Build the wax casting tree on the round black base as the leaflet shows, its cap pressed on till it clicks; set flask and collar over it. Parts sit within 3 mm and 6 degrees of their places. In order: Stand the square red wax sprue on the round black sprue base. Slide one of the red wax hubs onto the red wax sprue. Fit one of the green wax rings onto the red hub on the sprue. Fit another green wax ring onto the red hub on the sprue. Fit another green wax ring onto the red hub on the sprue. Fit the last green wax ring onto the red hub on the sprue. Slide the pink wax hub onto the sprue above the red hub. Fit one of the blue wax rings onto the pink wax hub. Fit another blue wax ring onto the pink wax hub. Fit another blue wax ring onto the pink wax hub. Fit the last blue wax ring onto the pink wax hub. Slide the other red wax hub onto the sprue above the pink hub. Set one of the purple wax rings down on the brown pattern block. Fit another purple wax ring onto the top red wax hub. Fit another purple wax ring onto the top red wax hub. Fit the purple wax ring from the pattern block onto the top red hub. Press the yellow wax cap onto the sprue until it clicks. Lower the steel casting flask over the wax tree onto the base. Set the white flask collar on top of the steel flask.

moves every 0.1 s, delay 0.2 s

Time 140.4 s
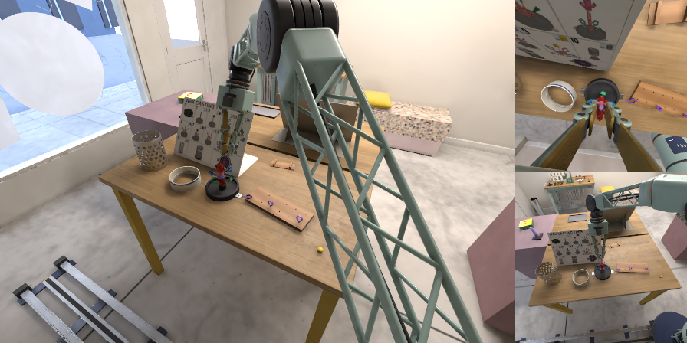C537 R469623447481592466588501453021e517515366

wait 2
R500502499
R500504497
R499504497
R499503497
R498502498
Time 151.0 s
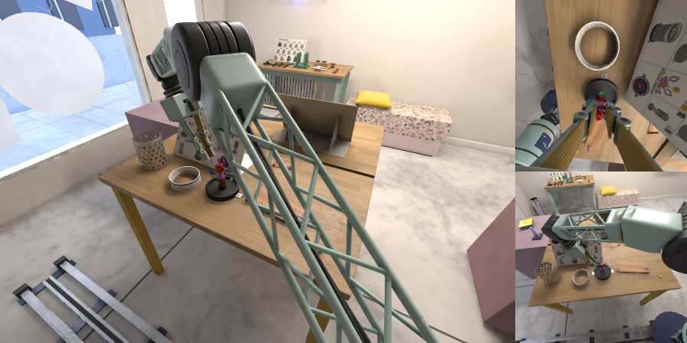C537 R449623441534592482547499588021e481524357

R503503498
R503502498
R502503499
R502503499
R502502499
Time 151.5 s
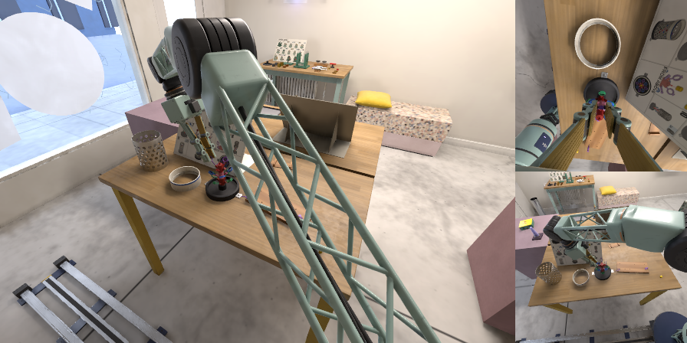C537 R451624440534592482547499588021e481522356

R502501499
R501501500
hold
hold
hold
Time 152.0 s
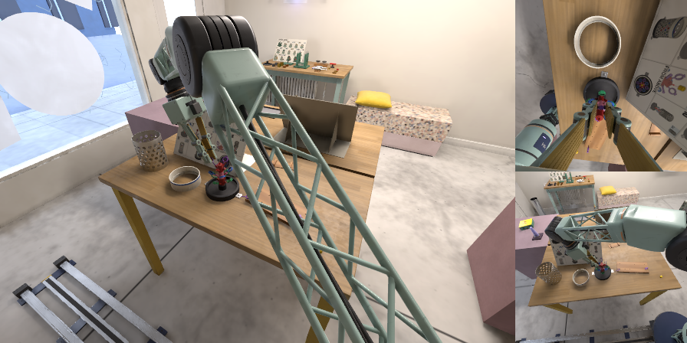C537 R451625440534592482547499588021e482522356

hold
R502502499
R503503498
R503503498
R502502499500500500510
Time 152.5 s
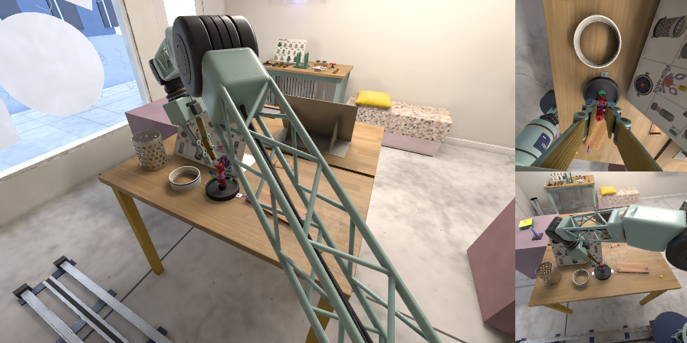C537 R452626440534592482547499588021e482521356

R501502500500500500506
R501501500
hold
R499498500
R495492502
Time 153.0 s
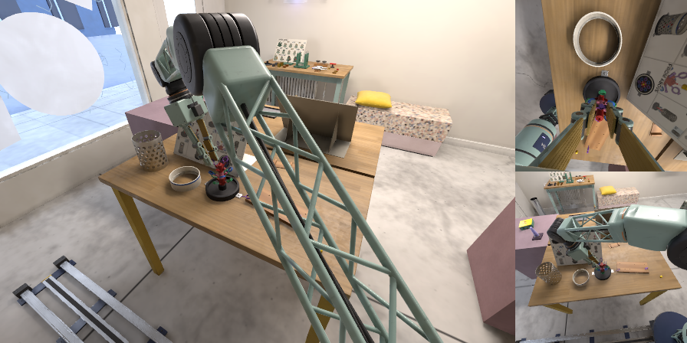C537 R453627439534592482547499588027e482521356

R492485504
R494480503500498501500
R501481499499496503500
R517487491498493505500
R532494484498490507500
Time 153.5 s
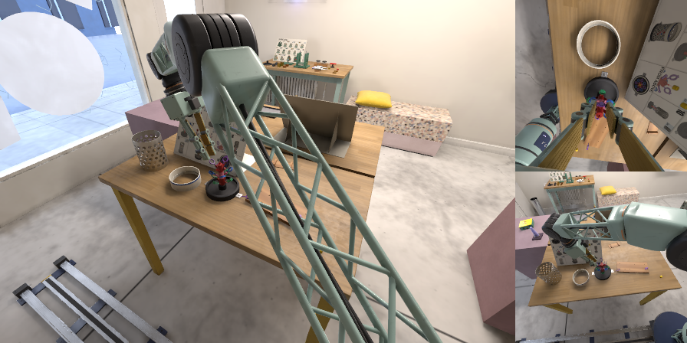C537 R450620440534593483546500589027e482521356

R542497479498488510500
R545496477498486513500
R547498477497484514500
R550500475496481515500
R552504474496479517500
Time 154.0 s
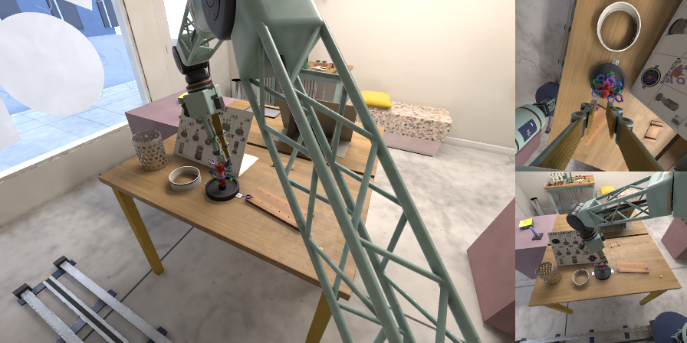C537 R469618431522597485524509597027e498498345

R552507474496478518500
R550510476496479517500
R549513477495479516500
R548514478495479515500
R547515478495479516500
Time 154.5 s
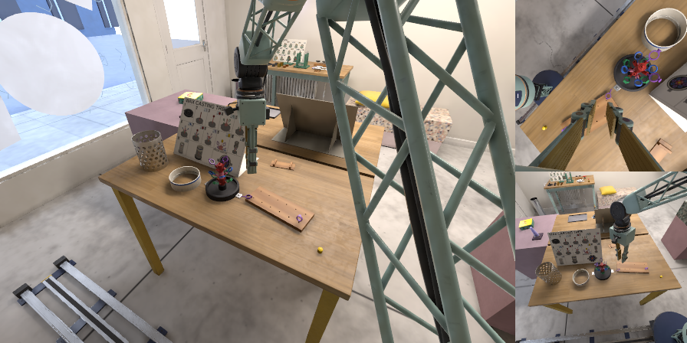C537 R497622417497599484480516597027e524479334

R548516478495479516500
R551517476496479515500
R554518475496479515500
R553518475496480514500
R549519475495482512500
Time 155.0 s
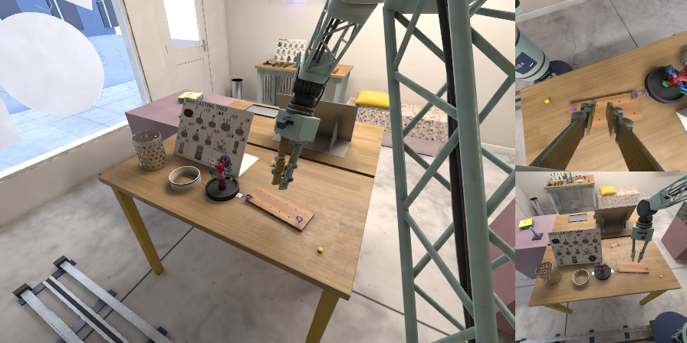C537 R523631404477593473440509580027e546477335

R536519478496486508500
R520522483497491504500
R506520488498495501500
R499514493
R497509495
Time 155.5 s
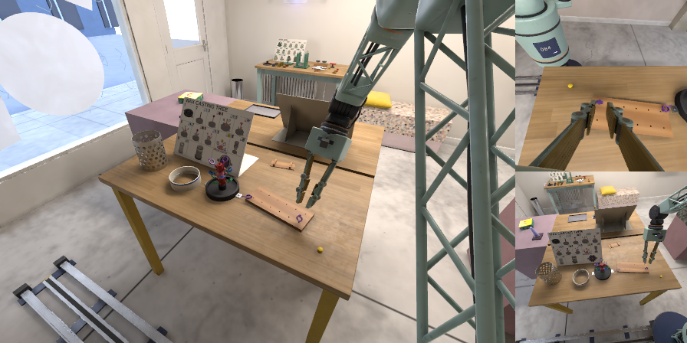C537 R542641393468587462422499563027e562483343

R497506497
R498504499
hold
hold
hold
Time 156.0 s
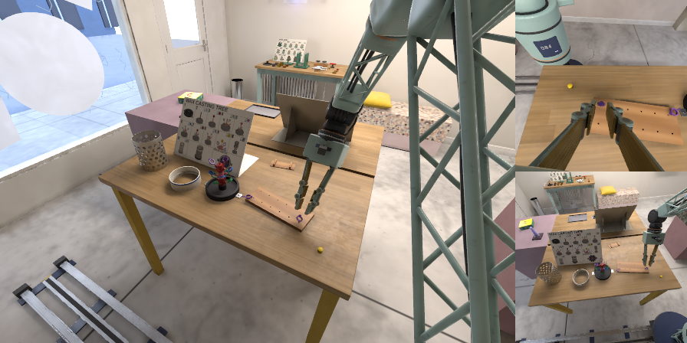C537 R541646391469587460421500562027e561485345

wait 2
R498506497
R496512494
R494515493
R495513494
R497510496
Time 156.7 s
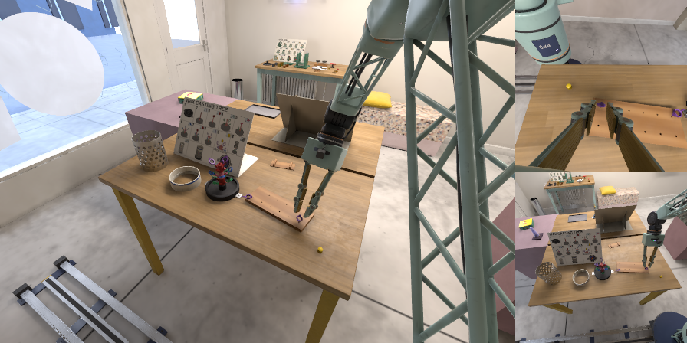C537 R540649389469587460421500562027e561486346

R498506497
R499503498
hold
hold
R500500500500500500473
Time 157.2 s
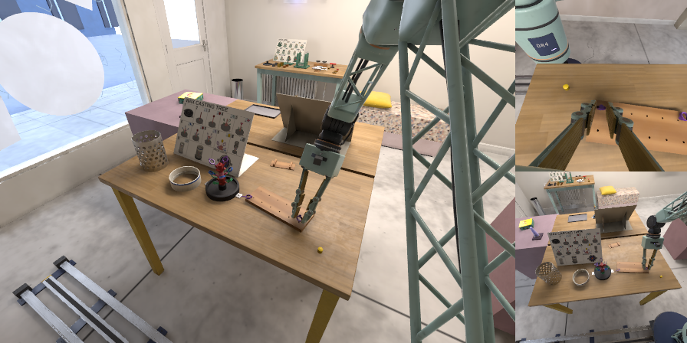C537 R539653388469587461421500562027e560487347

hold
hold
hold
hold
hold
hold
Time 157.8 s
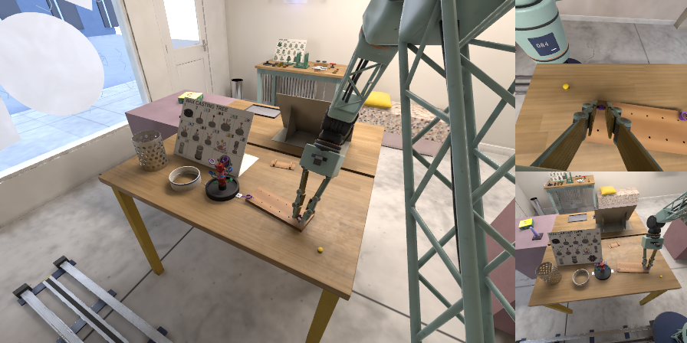C537 R539653388469587461421500562021e560487347

hold
R500493500
R500485500
R499477500
R497473501501500500500
R486471504503499498500
R472473509505498496500
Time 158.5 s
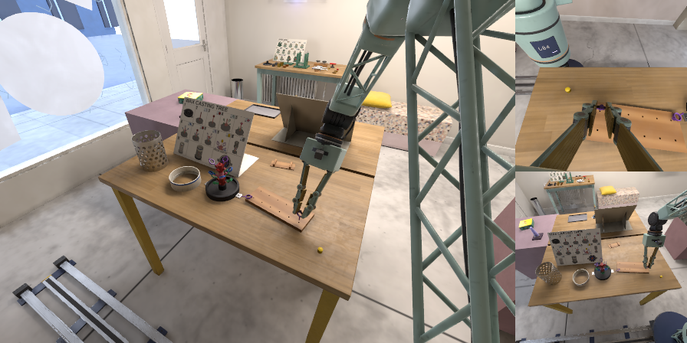C537 R538646388469587461421500562021e560484344

R455477514508497494500
R444480519511497493500
R438482519514497492500
R438483519515497492500
R439484518516497492500
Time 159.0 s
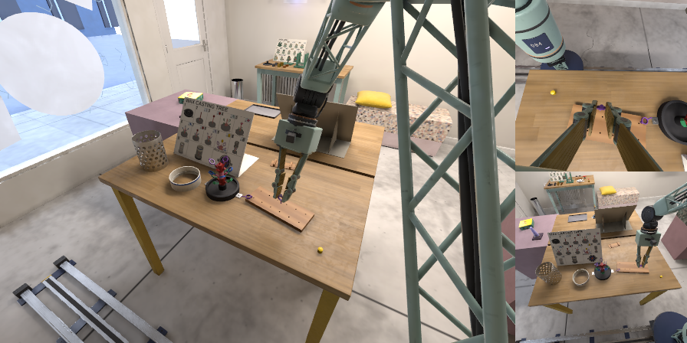C537 R518633395481594473419500558021e546475332

R440484518517497492500
R440484518517497492500
R440484519517496492500
R438486520516496493500
R437486521515497493500
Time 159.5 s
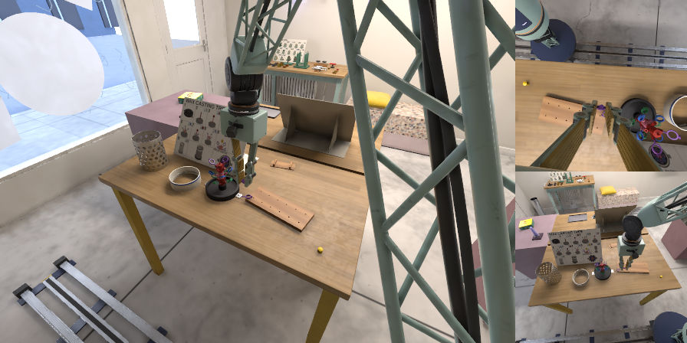C537 R485624404499600499415500553021e523469318

R443488521513497494500
R452491520511497495500
R470499519508498497500
R487509518
R500513516
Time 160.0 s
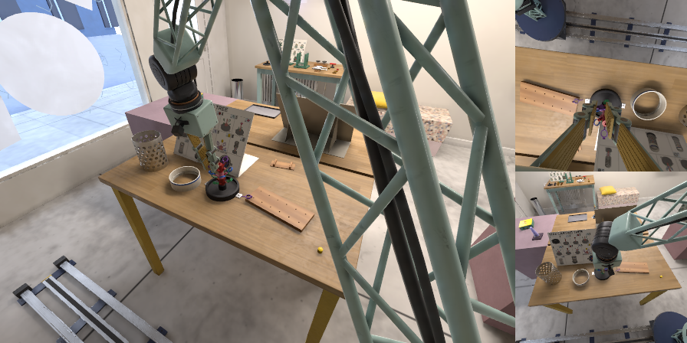C537 R456617415512597520412501548021e503472314

R504512511
R505508507
R504505504501500500500
R502503503
hold
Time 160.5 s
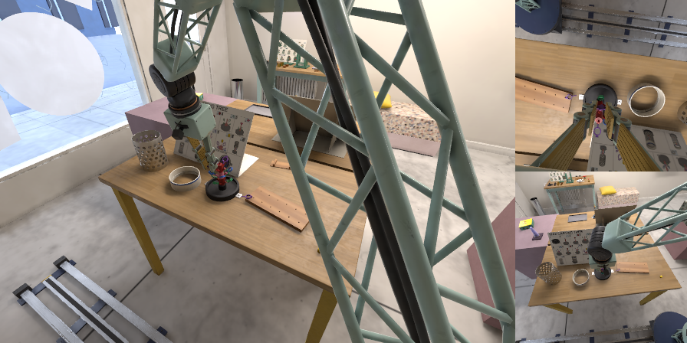C537 R455622421511597523412499548021e500476319

hold
hold
hold
R500502500
R501504501
R502505502
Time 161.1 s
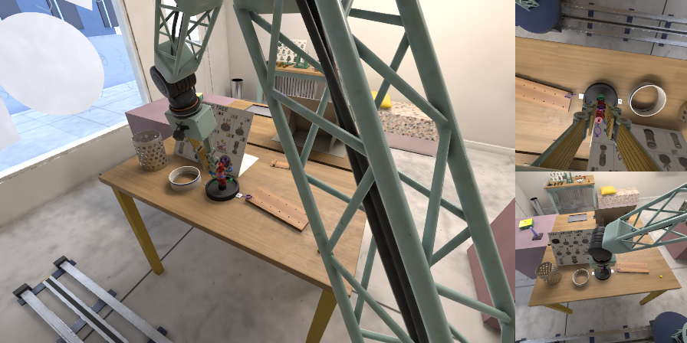C537 R456623422512597523412499548021e500477319

R502503503
R501502502
R501503502
R501503502501500500500
R501502502
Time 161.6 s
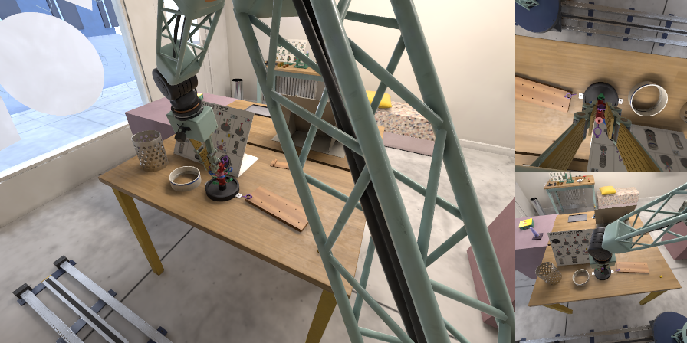C537 R456624423512597523412499548021e500478320

R501502501
hold
hold
R500500499
R499498497
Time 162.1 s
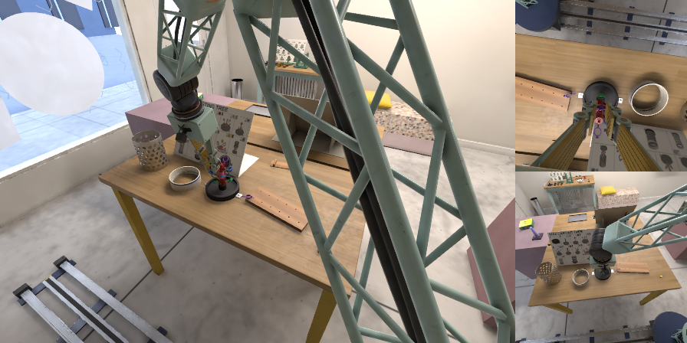C537 R457625423512596524412499548021e500478321

R498497497
R498496497
hold
R499498499
hold
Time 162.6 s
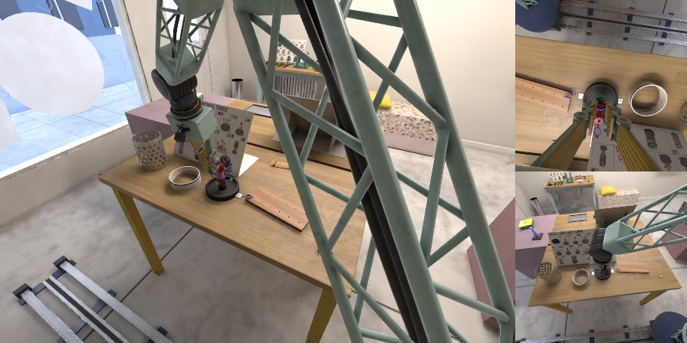C537 R456624422512596524412499548021e500477319

hold
hold
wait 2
R501501501498499501500
R502501502497498501500
R502502503
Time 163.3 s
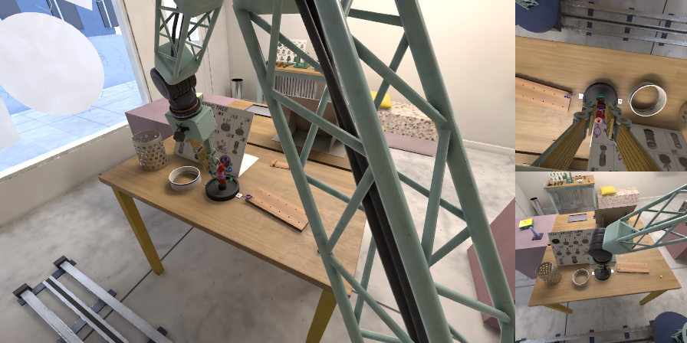C537 R456623422512596524412499548021e500477319

R502502502
R502503503
R501503503
R501502502
R501502502
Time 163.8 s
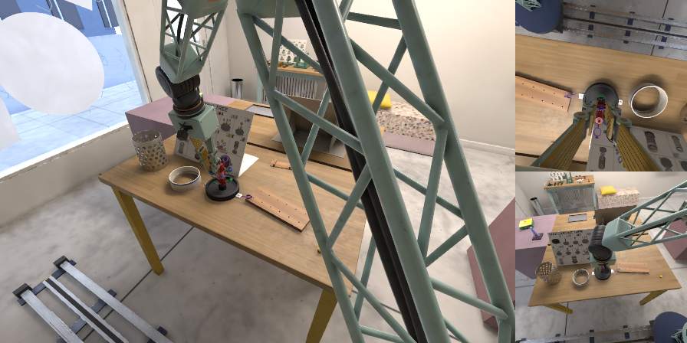C537 R457624423510597521411499546021e501478321

hold
hold
hold
R499501499
R499499497
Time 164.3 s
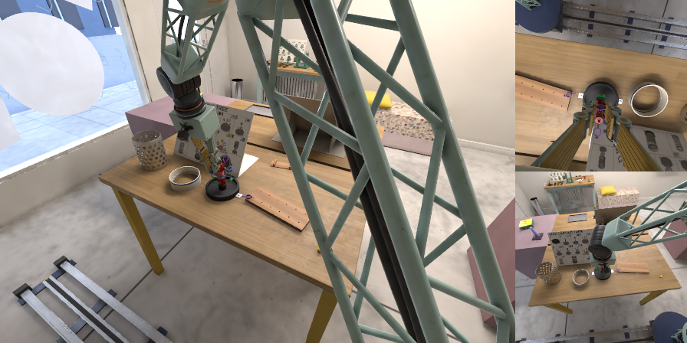C537 R457625424510597522411499546021e501478322

R498497496
R498496497
R499497498
R500499499
hold
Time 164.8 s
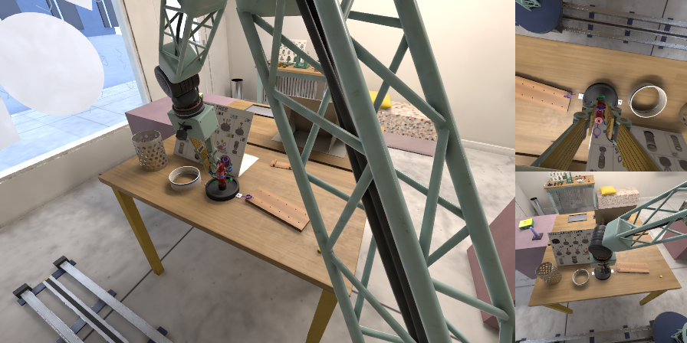C537 R456624422510597522411499546021e501477320

hold
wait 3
R500501502
R501503504
R502503504
R502503503
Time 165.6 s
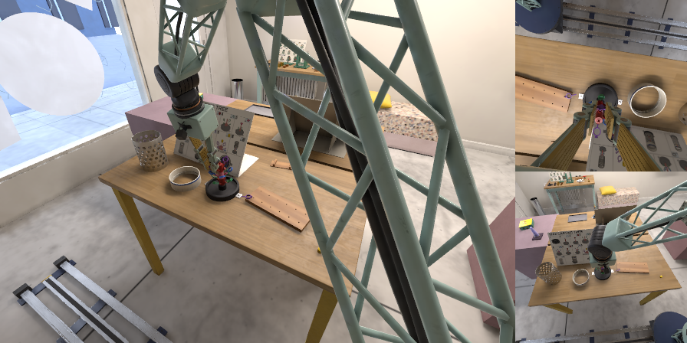C537 R456624423510597521411499546021e501477320

R501502502
R501502502
hold
R500500500
hold
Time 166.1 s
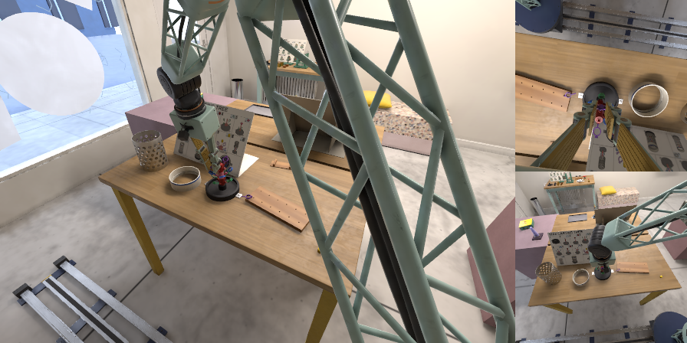C537 R457625424510597521411499546021e501478322

hold
R501502502
R502503503
R502504503
R501502502500500500510
R500501502500500500506
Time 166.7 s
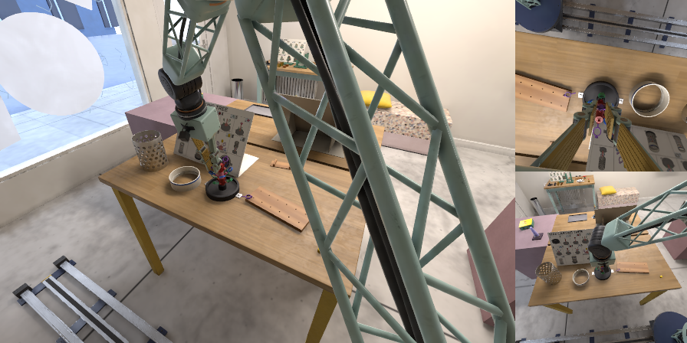C537 R458626425510597521411500546021e500479323

hold
hold
R500499499
R498493495
R497485492
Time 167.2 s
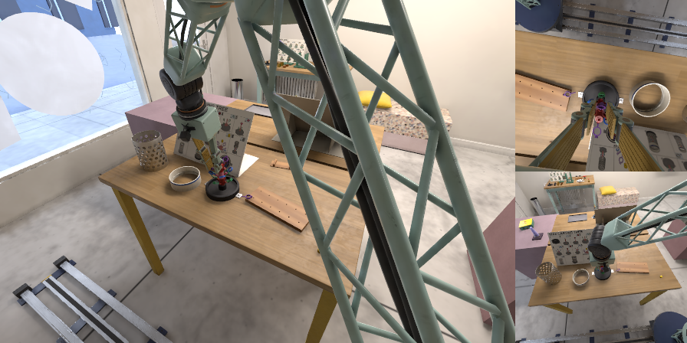C537 R458626425510597521411500546027e500479323

R501479489500505501500
R508481489499511502500
R520491492498517503500
R529502496497523504500
R533513498496528505500
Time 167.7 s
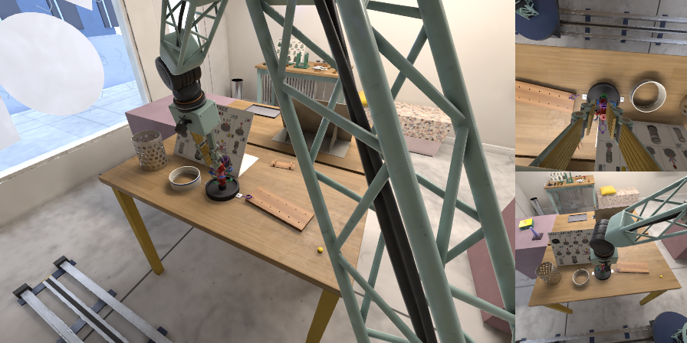C537 R459618421510597520417497555027e503475318

R531518498496530505500
R528522498496531505500
R527524498497531505500
R527525499497531505500
R526525498497531506500
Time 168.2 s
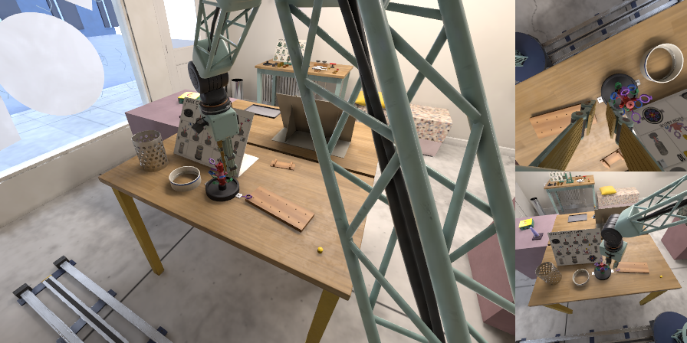C537 R476627419508599509458495590027e510475323

R526527499497529505500
R525528498497526504500
R517526499498518503500
R510523499499510502500
R504517499500504501500
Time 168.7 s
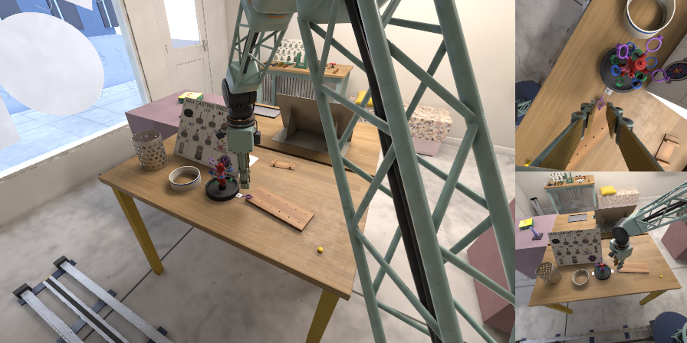C537 R489641419502600501510499599027e518480332

R501512500
R499506500
R499505500
hold
hold
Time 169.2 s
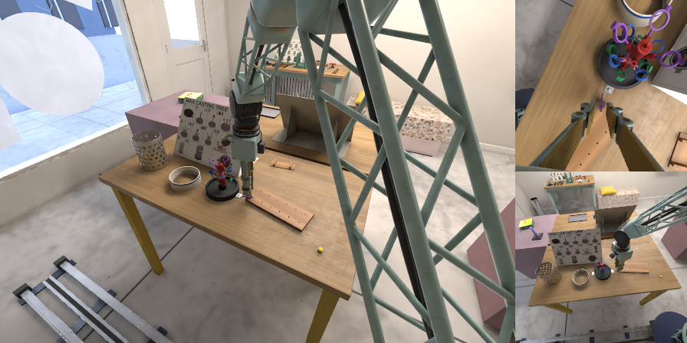C537 R491648418500600500516500599027e519483337

hold
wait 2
R500506500
R500511501500499500500
R500513501499498501500
R500511500
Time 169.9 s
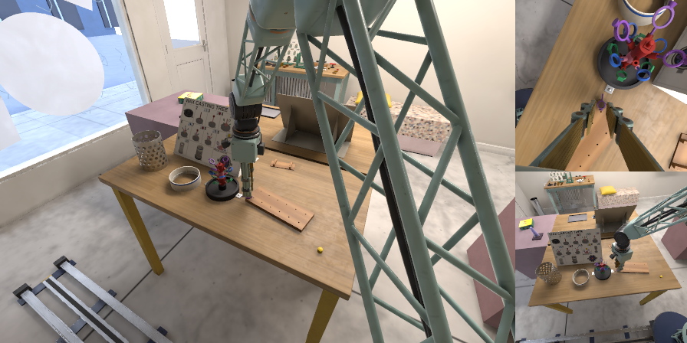C537 R491650418500600500516500599027e518483337

R500508500
R500505500
R500503500
R500503500
hold
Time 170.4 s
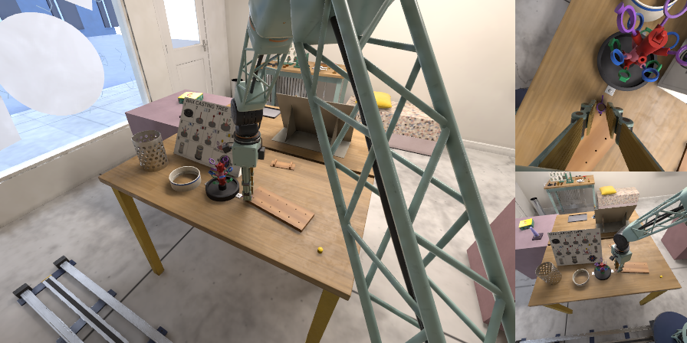C537 R491655419499600500514501599027e518486341

hold
R500500500500500500473
hold
hold
hold
hold
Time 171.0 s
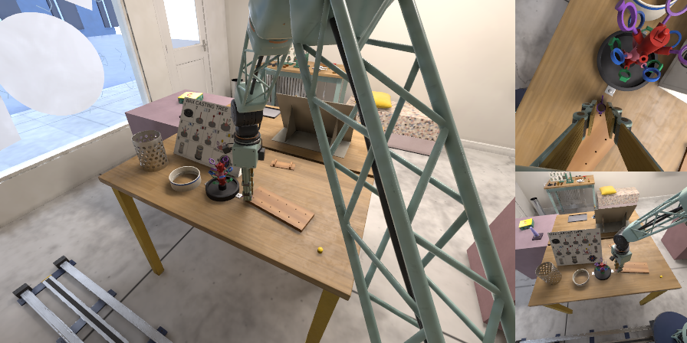C537 R491656419499600500514501599021e518487341

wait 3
R500493500
R500486500
R500479500
R499476500500501498500
R495469501497504491500
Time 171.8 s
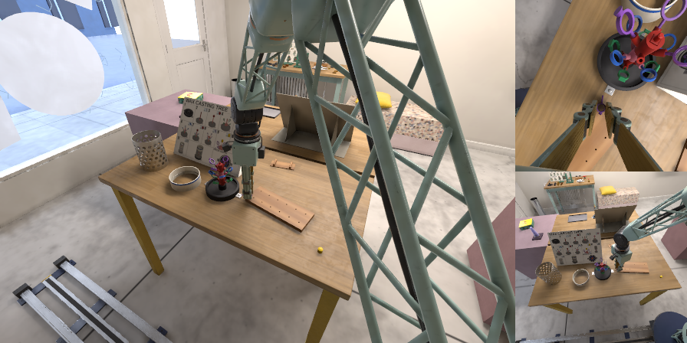C537 R491653419499600500514500599021e518485339

R491464504494508483500
R487464507491511476500
R485468509491512474500
R484471510491511474500
R484472510492511474500
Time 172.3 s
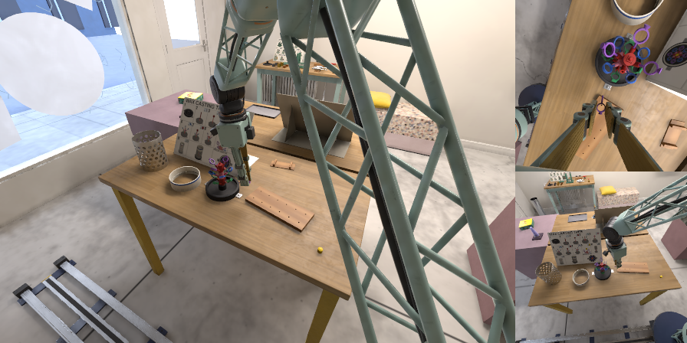C537 R487635420517598493525503597021e511485337

R483475510492510476500
R482480511492509478500
R482489512494507482500
R482502510496504488500
R486509507
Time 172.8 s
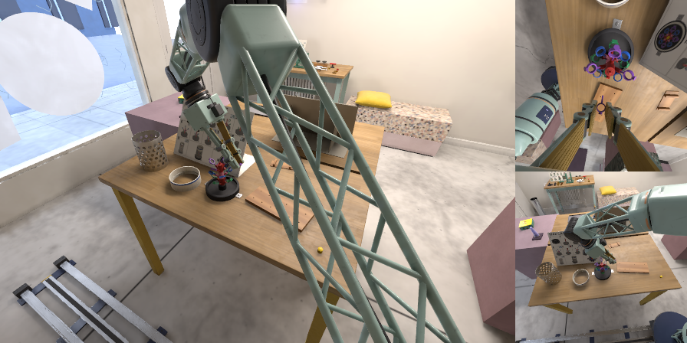C537 R478620425550582474544501590021e490509351

R491511505
R494508504
R496505503
R498503501
hold
